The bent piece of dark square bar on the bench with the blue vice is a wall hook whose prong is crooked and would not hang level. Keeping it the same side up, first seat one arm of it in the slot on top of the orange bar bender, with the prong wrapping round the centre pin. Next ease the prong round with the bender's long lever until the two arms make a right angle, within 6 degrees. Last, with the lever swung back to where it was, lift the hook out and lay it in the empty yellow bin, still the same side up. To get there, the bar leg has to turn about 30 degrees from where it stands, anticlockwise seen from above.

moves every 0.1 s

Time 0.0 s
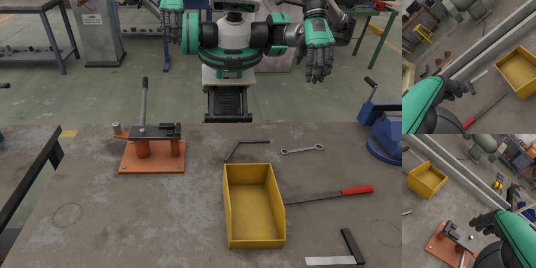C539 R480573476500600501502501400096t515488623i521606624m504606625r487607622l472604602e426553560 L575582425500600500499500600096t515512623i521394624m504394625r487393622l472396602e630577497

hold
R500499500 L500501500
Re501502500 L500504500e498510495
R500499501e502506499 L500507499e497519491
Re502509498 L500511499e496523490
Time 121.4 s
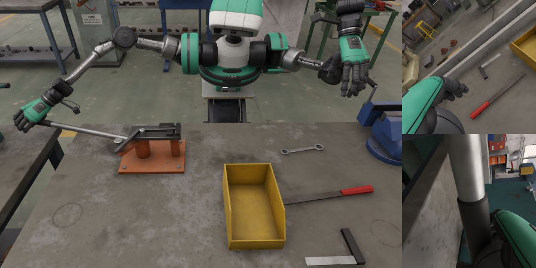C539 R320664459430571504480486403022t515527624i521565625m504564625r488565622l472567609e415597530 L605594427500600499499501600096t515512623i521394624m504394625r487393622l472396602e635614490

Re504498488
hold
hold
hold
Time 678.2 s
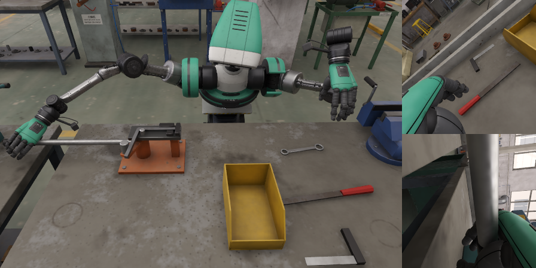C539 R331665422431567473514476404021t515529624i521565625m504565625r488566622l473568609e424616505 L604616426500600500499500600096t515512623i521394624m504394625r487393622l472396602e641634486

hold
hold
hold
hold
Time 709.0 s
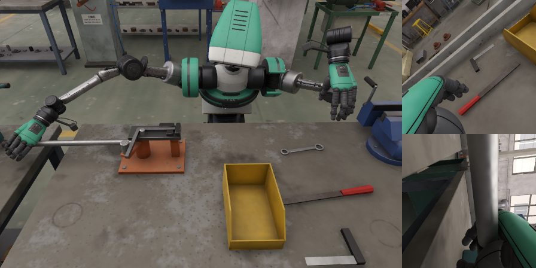C539 R332665420432567471518476405021t515529624i521565625m504565625r488566622l473568609e424618504 L604616427500600500499500600096t515512623i521394624m504394625r487393622l472396602e641635486

Rt502508499
hold
hold
hold
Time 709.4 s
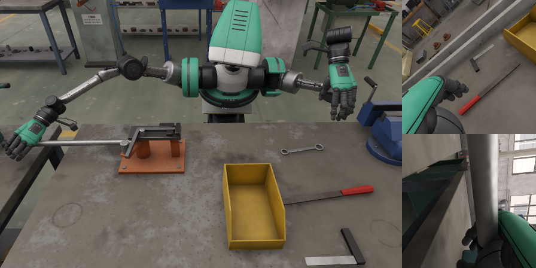C539 R332665420432567470518476405021t515529624i521565625m504565625r488566622l473568609e424618504 L604616427500600500499500600096t515512623i521394624m504394625r487393622l472396602e641635486

R507501484
hold
hold
R507501484
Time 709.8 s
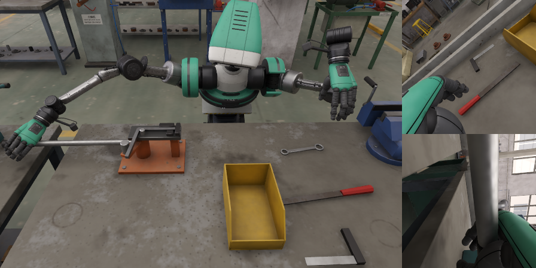C539 R332665420432567470518476405021t515529624i521565625m504565625r488566622l473568609e424618504 L604616427500600500499500600096t515512623i521394624m504394625r487393622l472396602e641635486

hold
hold
hold
hold
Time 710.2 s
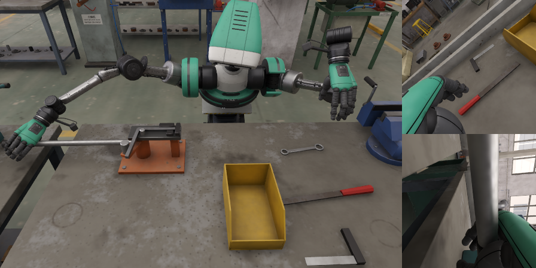C539 R332665420432567470518476405021t515529624i521565625m504565625r488566622l473568609e424618504 L604616427500600500499500600096t515512623i521394624m504394625r487393622l472396602e641635486

Rt501509499
hold
hold
hold
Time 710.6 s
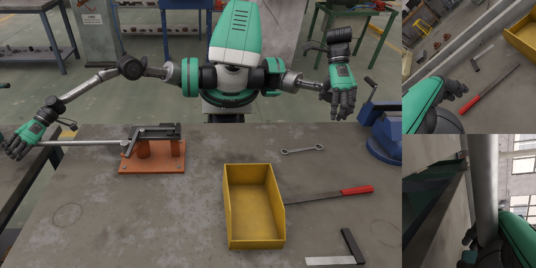C539 R332665420432567470518476405021t515528624i521565625m504565625r488566622l473568609e424618504 L604616427500600500499500600096t515512623i521394624m504394625r487393622l472396602e641635486

hold
hold
R507501484505506500500
hold
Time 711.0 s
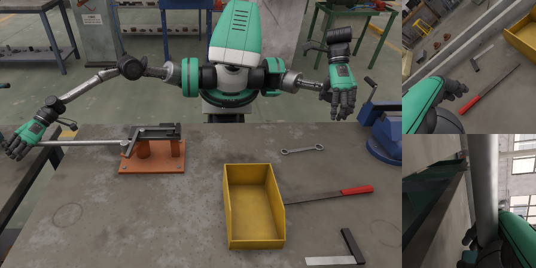C539 R332665420432567470518476405021t515528624i521565625m504565625r488566622l473568609e424618504 L604616427500600500499500600096t515512623i521394624m504394625r487393622l472396602e641635486

hold
hold
Rt502510499
hold
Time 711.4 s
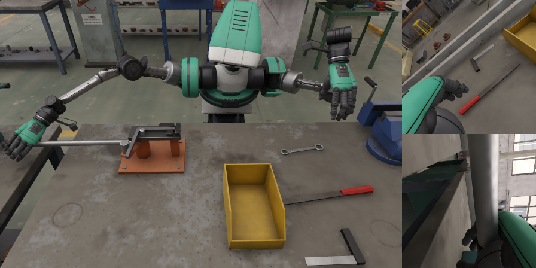C539 R332665420432566470519476405021t515528624i521565625m504565625r488566622l473568609e423618504 L604616427500600500499500600096t515512623i521394624m504394625r487393622l472396602e641635486

hold
hold
hold
hold
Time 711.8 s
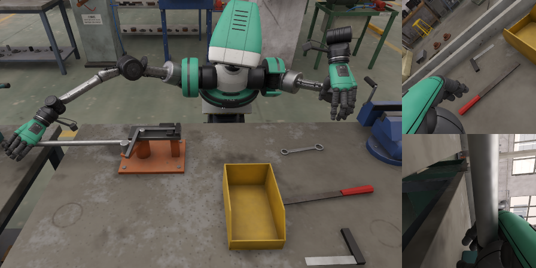C539 R332665420432567470519476405022t515528625i521565625m504565625r488566622l473568609e423618504 L604616427500600500499500600096t515512623i521394624m504394625r487393622l472396602e641635486

Rt502511499
hold
hold
hold
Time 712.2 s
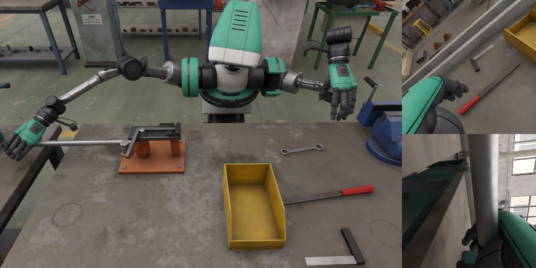C539 R332665420432567470519476405022t515528625i521565625m504565625r488566622l473568609e423618504 L604616427500600500499500600096t515512623i521394624m504394625r487393622l472396602e641635486

hold
hold
hold
hold
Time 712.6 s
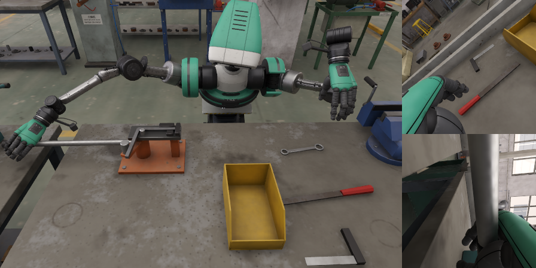C539 R332665420432567470519476405022t515528625i521565625m504565625r488566622l473568609e424618504 L604616427500600500499500600096t515512623i521394624m504394625r487393622l472396602e641635486

hold
hold
hold
Rt503511498
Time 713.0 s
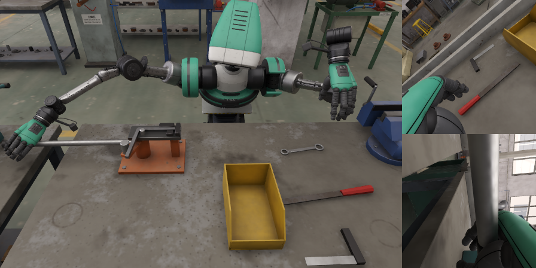C539 R332665420432567470518476405022t515528625i521565625m504565625r488566622l473568609e424618504 L604616427500600500499500600096t515512623i521394624m504394625r487393622l472396602e641635486

hold
hold
hold
hold
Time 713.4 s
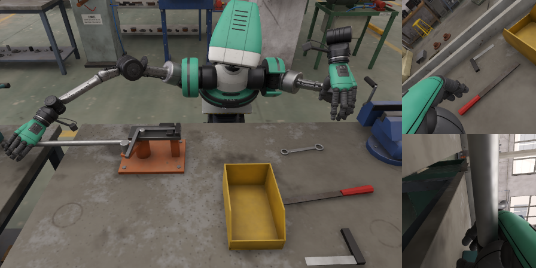C539 R332665420432567470518476405020t516530624i521565625m504565625r488566622l473568609e424618504 L604616427500600500499500600096t515512623i521394624m504394625r487393622l472396602e641635486

Rt501509499
Rt501508499
hold
hold
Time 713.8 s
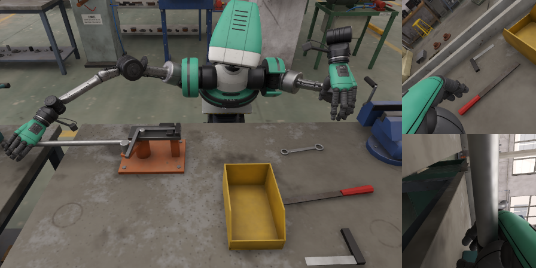C539 R332665420432567470518476405020t515530624i521565625m504565625r488566622l473568609e424618504 L604616427500600500499500600096t515512623i521394624m504394625r487393622l472396602e641635486

hold
R507501484t501508499
hold
hold
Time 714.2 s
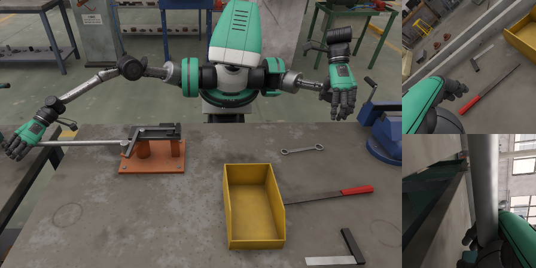C539 R332665419432567470518476405021t515529624i521565625m504565625r488566622l473568609e424618504 L604616427500600500499500600096t515512623i521394624m504394625r487393622l472396602e641635486

hold
hold
hold
Rt502508499
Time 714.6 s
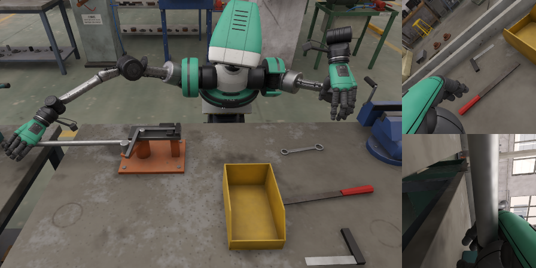C539 R332665419432567470519476405021t515529624i521565625m504565625r488566622l473568609e424618504 L604616427500600500499500600096t515512623i521394624m504394625r487393622l472396602e641635486

hold
hold
R507501484
hold
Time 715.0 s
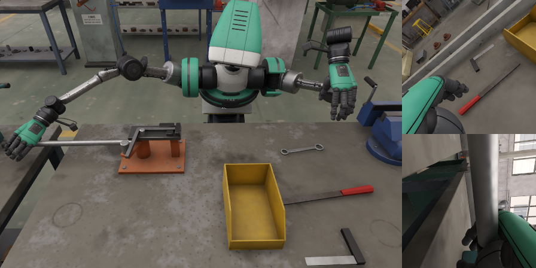C539 R332665419432567470519476405021t515529624i521565625m504565625r488566622l473568609e424618504 L604616427500600500499500600096t515512623i521394624m504394625r487393622l472396602e641635486

hold
hold
hold
hold
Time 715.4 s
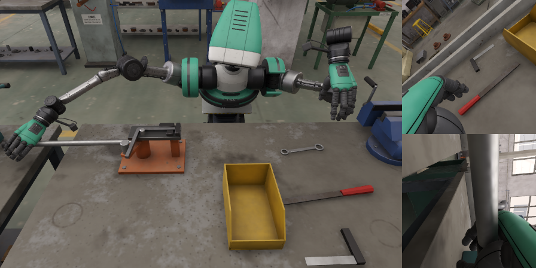C539 R332665419432567470519476405021t515528624i521565625m504565625r488566622l473568609e424618504 L604616427500600500499500600096t515512623i521394624m504394625r487393622l472396602e641635486

hold
hold
hold
hold
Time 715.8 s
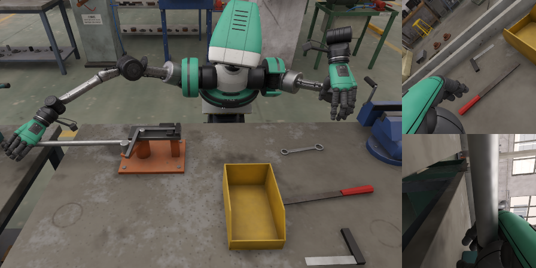C539 R332665419432567470519476405021t515528624i521565625m504565625r488566622l473568609e424618504 L604616427500600500499500600096t515512623i521394624m504394625r487393622l472396602e641635486

Rt501509499
hold
hold
hold
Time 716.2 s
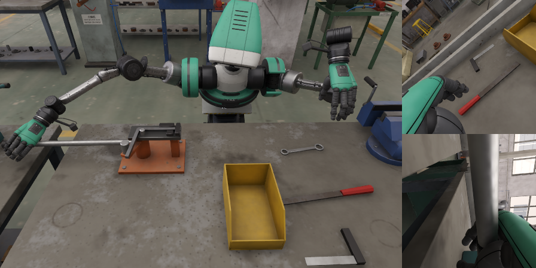C539 R332665419432567470519476405022t515528624i521565625m504565625r488566622l473568609e424618504 L604616427500600500499500600096t515512623i521394624m504394625r487393622l472396602e641635486

Rt502510499
hold
hold
hold
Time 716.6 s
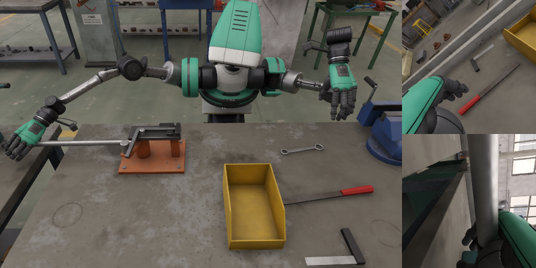C539 R332665419432567470519476405022t515528625i521565625m504565625r488566622l473568609e424618504 L604616427500600500499500600096t515512623i521394624m504394625r487393622l472396602e641635486

hold
hold
hold
hold
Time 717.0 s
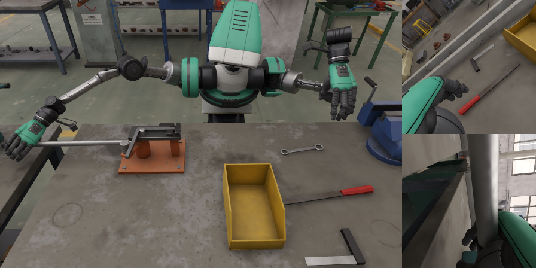C539 R332665419432567470519476405022t515528625i521565625m504565625r488566622l473568609e424618504 L604616427500600500499500600096t515512623i521394624m504394625r487393622l472396602e641635486

hold
Rt502511498
hold
Rt503511498
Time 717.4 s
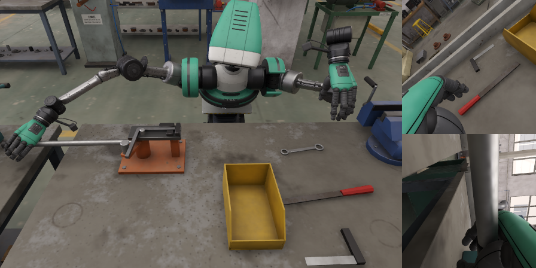C539 R332665419432567470518476405020t515530624i521565625m504565625r488566622l473568609e424618504 L604616427500600500499500600096t515512623i521394624m504394625r487393622l472396602e641635486

hold
Rt502509499
hold
Rt502508499
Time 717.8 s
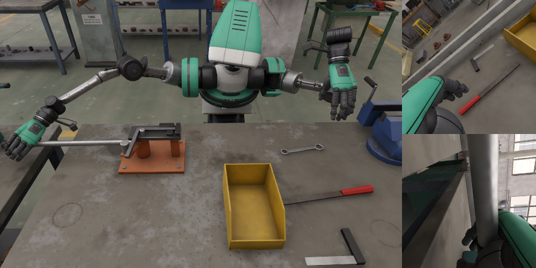C539 R332665419432567470518476405020t515530624i521565625m504565625r488566622l473568609e424618504 L604616427500600500499500600096t515512623i521394624m504394625r487393622l472396602e641635486

hold
hold
Rt501508499
hold
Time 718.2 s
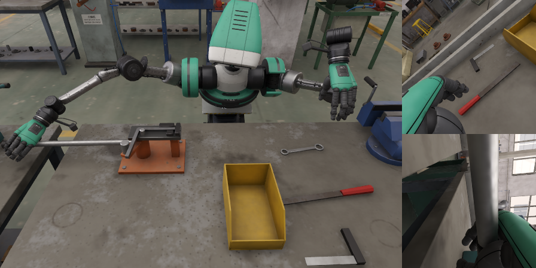C539 R332665419432567470518476405020t515530624i521565625m504565625r488566622l473568609e424618504 L604616427500600500499500600096t515512623i521394624m504394625r487393622l472396602e641635486

Rt501508500
hold
Rt502508499
hold
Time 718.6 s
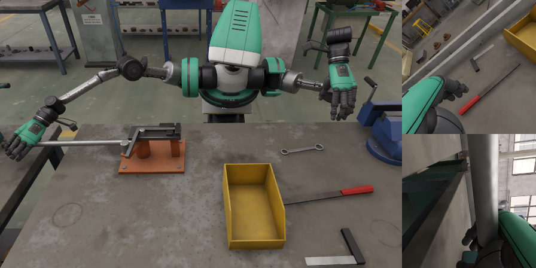C539 R332665419432567470518476405022t515528625i521565625m504565625r488566622l473568609e424618504 L604616427500600500499500600096t515512623i521394624m504394625r487393622l472396602e641635486

hold
Rt502509499
R507501484
hold
